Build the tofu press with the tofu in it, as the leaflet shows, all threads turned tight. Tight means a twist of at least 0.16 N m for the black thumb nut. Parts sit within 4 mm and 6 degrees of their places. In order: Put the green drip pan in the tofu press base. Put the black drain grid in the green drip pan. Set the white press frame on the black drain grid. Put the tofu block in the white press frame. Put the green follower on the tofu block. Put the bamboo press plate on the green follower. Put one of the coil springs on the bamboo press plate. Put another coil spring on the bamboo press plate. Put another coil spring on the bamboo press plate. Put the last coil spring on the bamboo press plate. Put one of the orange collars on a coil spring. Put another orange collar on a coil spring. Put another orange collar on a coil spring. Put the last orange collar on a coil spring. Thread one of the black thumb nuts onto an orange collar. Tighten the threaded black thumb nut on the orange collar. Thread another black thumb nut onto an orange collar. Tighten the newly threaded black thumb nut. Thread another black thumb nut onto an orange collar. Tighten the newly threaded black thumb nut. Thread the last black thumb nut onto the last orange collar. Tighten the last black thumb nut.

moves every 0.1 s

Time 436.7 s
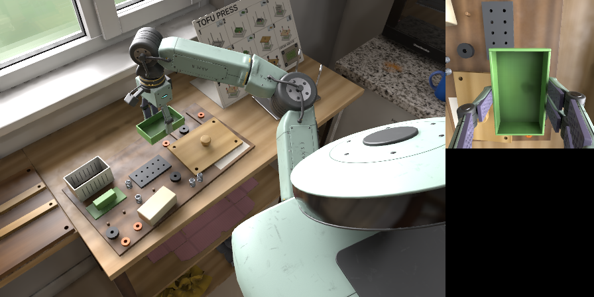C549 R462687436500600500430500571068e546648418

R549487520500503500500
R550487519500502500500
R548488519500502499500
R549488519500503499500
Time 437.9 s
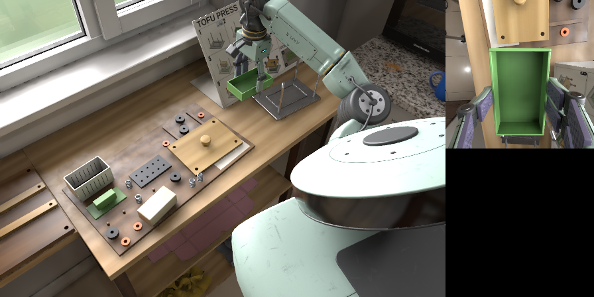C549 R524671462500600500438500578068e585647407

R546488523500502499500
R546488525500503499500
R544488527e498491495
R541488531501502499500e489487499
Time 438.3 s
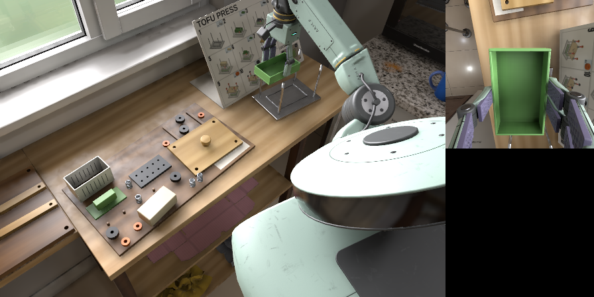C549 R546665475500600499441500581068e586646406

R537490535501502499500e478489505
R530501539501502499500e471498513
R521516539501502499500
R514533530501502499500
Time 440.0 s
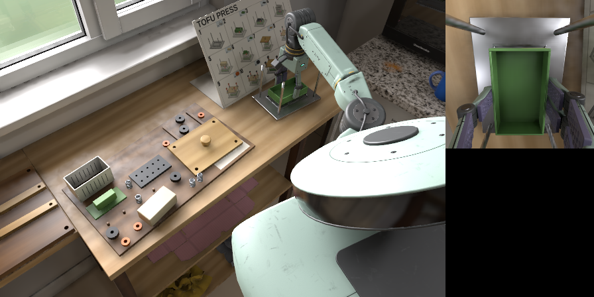C549 R560706495500600500444500583068e590663412

R502509501
R501507500
R500505500
hold
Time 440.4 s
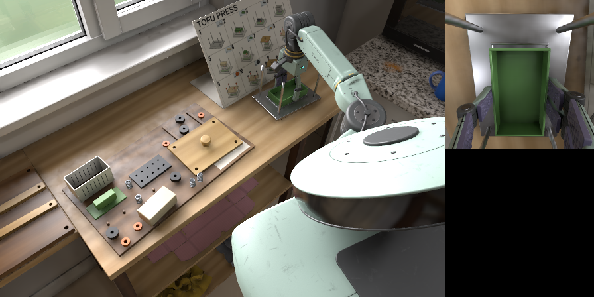C549 R560708495501600501444500583068e591664412

hold
hold
R500501500
R500498500
R499498499
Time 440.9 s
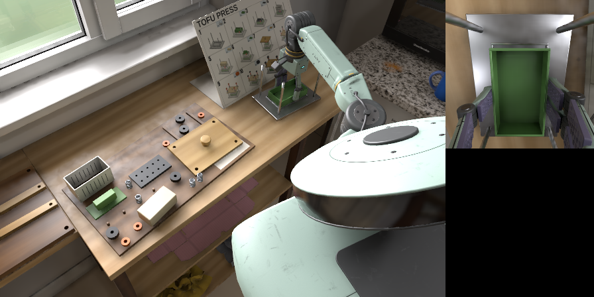C549 R560708495500600500444500583068e591664412

R499498499500501500500
R499500499
R500503500
R500504500
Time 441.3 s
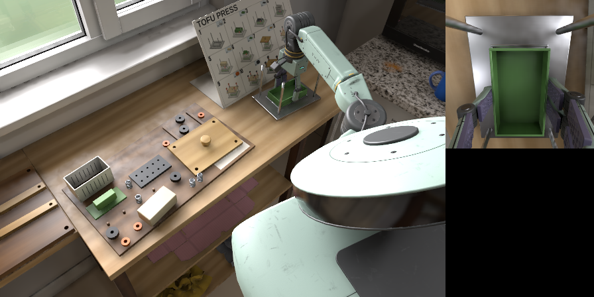C549 R560708495500600500444500583068e591664412

R500503500
hold
hold
R500500500500500500500
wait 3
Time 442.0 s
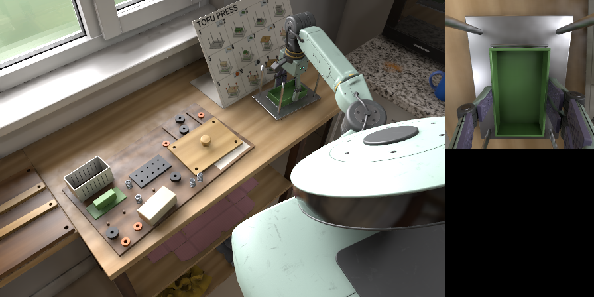C549 R560708495499600500445500583068e591665412

R500500500500500500511
hold
hold
hold
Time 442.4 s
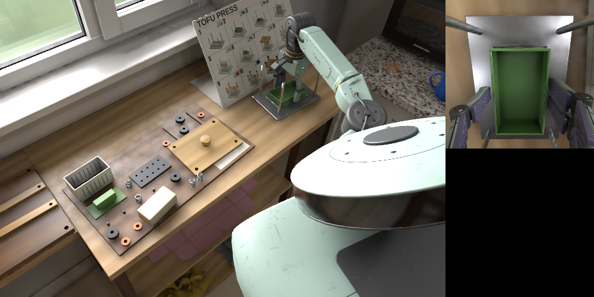C549 R560708495499600500445500583079e591665412

hold
hold
R500498500
R500491500500500499500
R499481498500500499495
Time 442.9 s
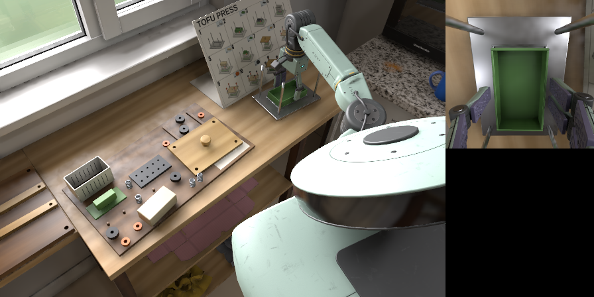C549 R560706495500600500445500583079e590664412

R497470493
R495466485
R492470472500499500500
R486480463
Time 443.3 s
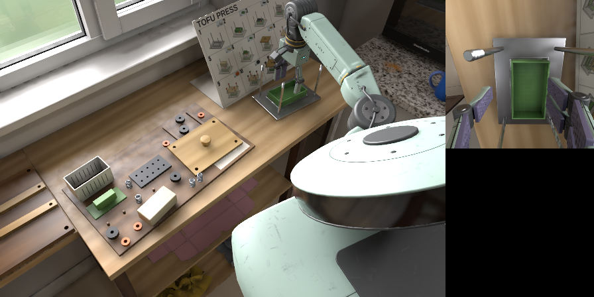C549 R558694488500600500444500583074e592657408

R478492459500498500500
R470500460499498501500
R464504463499498501500
R460505466499497500500
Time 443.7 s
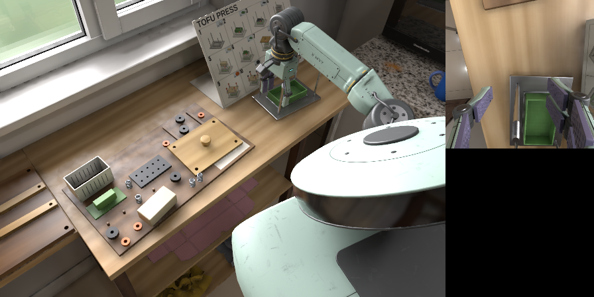C549 R544692469500600501441499581074e600654401

R458504468499497500500
R456504470499497501500
R456504471
R455504472499498501500
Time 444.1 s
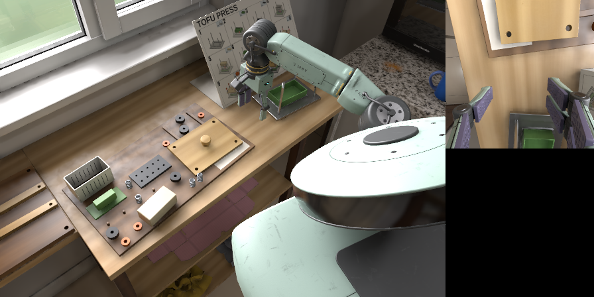C549 R525694455500600501439500579074e597652403

R454504472499497500500
R456504474499497500500
R455504474499497501500
R454504474e476505517
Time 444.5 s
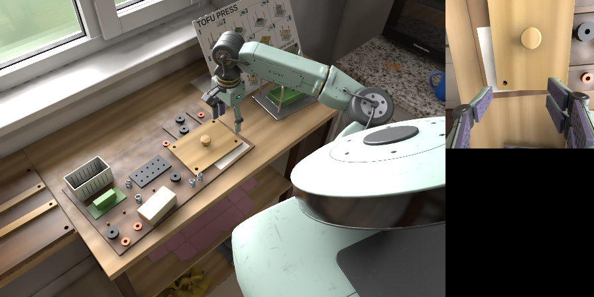C549 R505695443501600500435500576074e588650407

R454504474500498501500e472507519
R456504475500497500500
R454503474500497500500
R454503475500497501500
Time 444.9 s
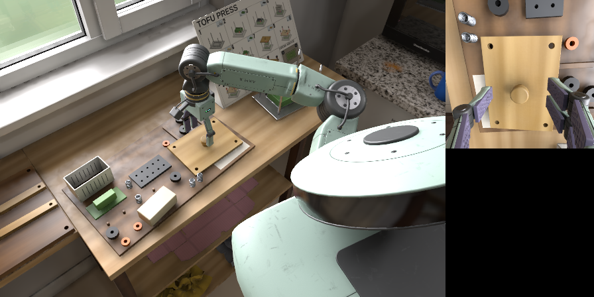C549 R485697432501600500432500574074e574651414

R454504475500497501500e463502512
R455504475e460511515
R455504475500498501500e458510512
R457504476500497501500
